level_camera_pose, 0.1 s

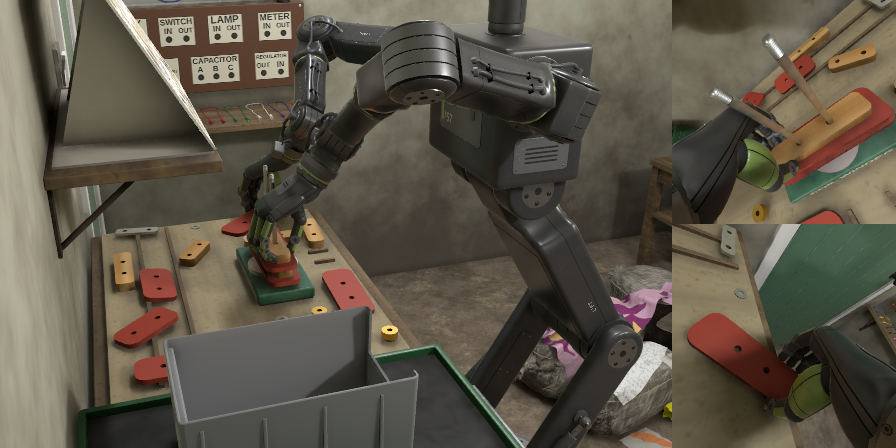R -167 603 1490, -2 100 0, -92 -2 39, 52, tips 16 10 125, 21 79 126, 4 77 125, -12 74 122, -28 90 109. L -102 540 1147, 0 100 2, 97 0 26, 25, tips 16 -28 123, 19 -69 125, 4 -68 125, -12 -63 121, -28 -75 110. Base. Camera 630, 0 40 92, 100 1 0
R458651623498600500408498539052t500500500i500500500m500500500r500500500l500500500 L474635537500600502597500526025t500500500i500500500m500500500r500500500l500500500 B500500500

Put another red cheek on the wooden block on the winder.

R457652624496600501404496527037t496509499i500498499m500498500r500501500 L474635537500600502597500526011t503459480i501527490m501514495r500502500
